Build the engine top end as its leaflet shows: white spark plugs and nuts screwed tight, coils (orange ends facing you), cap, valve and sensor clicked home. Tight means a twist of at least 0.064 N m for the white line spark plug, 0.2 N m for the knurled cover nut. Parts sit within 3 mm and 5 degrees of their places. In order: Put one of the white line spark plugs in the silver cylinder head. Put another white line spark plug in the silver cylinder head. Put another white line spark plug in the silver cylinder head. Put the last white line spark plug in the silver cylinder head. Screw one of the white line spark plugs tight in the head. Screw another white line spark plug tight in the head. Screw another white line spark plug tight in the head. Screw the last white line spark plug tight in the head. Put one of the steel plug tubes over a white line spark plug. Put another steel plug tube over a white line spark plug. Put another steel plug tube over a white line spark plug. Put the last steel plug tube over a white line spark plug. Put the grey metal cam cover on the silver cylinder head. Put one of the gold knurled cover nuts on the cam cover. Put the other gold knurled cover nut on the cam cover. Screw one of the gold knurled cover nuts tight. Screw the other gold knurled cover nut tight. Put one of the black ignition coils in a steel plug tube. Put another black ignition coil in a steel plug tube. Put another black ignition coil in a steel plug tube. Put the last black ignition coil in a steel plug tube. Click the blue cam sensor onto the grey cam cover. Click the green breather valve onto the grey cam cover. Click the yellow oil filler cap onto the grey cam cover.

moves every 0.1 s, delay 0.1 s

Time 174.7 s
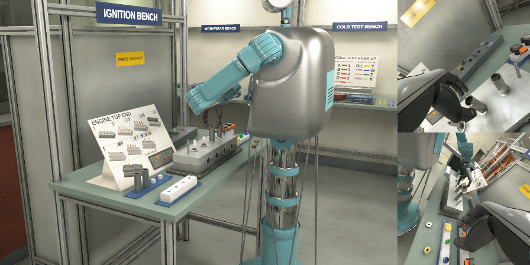C514 R583577749500600500415500447022t515528624i524565626m507566625e663544734 L516599677500600503588501452041t515481625i524425625m506425625e502557600

L480492471500496500500e487492473
L471501460499495500500e487494458
L468503456499494500500e489493452
L469502456499494500500e491490451
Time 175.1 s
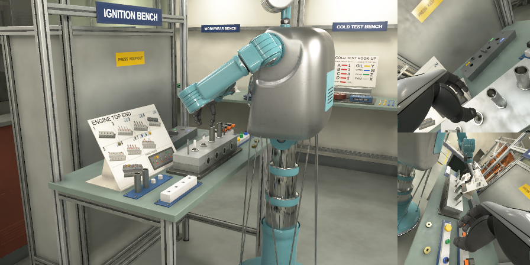C514 R583577749500600500415500447022t515528624i524565626m507566625e663544734 L507596664500600503590501457041t515481625i524425625m506425625e497554589

L469502456499494500500e494488450
L468502456499494500500e498486450
L468502455500494500500e501483450
L468502455500494500500e503481452
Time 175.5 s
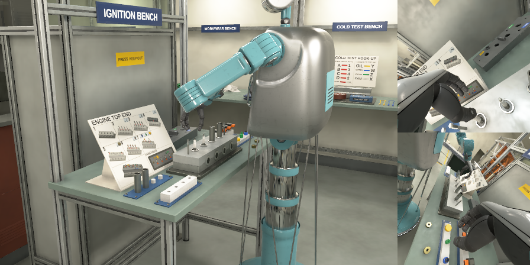C514 R583577749500600500415500447022t515528624i524565626m507566625e663544734 L493596645500600502594501466041t515481625i524425625m506425625e494549568

L468503455499494500500e506480455
L468502456499494500500
L468502456499494500500
L468502456500494500500
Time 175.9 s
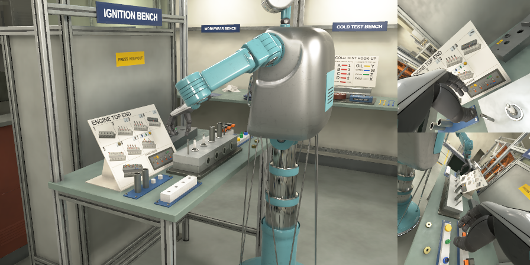C514 R583577749500600500415500447022t515528624i524565626m507566625e663544734 L479597626500600501597501474041t515481625i524425625m506425625e496540548

L468502455500494500500
L468504455499494500500
L468508456499494500500
L469513457500494500500
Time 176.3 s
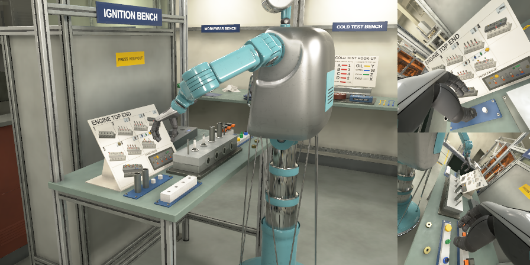C514 R583577749500600500415500447022t515528624i524565626m507566625e663544734 L465599607500600501598500483041t515481625i524425625m506425625e502532534

L470517458500494500500
L472521461500494500500
L475525466499495500500e502498497
L481527474499496501500
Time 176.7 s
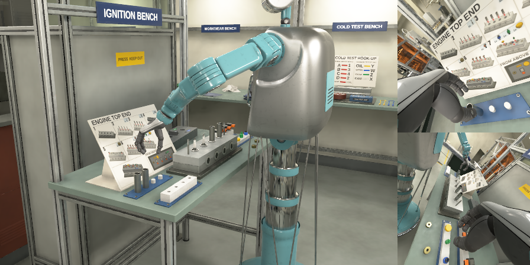C514 R583577749500600500415500447022t515528624i524565626m507566625e663544734 L453607590501600501600499491041t515481625i524425625m506425625e506528527

L489526486500498501500
L497520494
L500509499
hold
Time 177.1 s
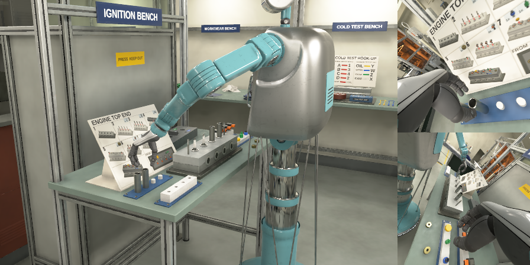C514 R583577749500600500415500447022t515528624i524565626m507566625e663544734 L449617584500600500600500494041t515481625i524425625m506425625e506530528

L500500500
hold
L500506500
L500516500
L500523501
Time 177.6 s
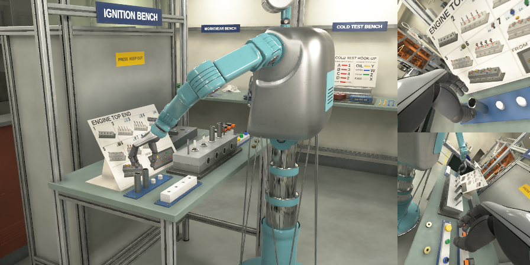C514 R583577749500600500415500447022t515528624i524565626m507566625e663544734 L449618584500600500600500494041t515481625i524425625m506425625e506531529

L500523500
L500516500
L500507500
hold
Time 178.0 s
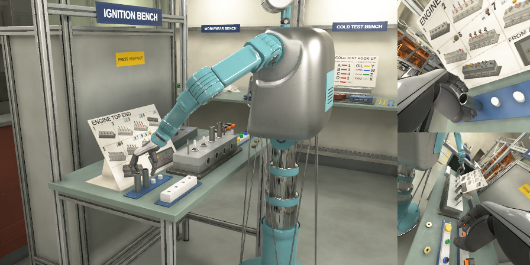C514 R583577749500600500415500447022t515528624i524565626m507566625e663544734 L449626584500600500600500494041t515481625i524425625m506425625e505536532

L500500500
hold
Lt500494500i500504500m500505500
hold
Lt500494500i500504500m500505500
Lt500495500i500504500m500505500
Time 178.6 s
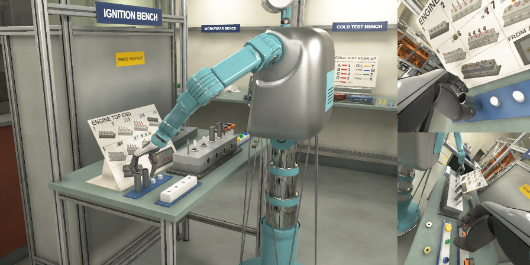C514 R583577749500600500415500447022t515528624i524565626m507566625e663544734 L449627584500600500600500494034t515477625i524428625m506428626e505536532

Lt500495500i500504500m500505500
Lt500496500i500504500m500505500
Lt499495500i500504500m500505500
Lt499495500i500504500m500505500
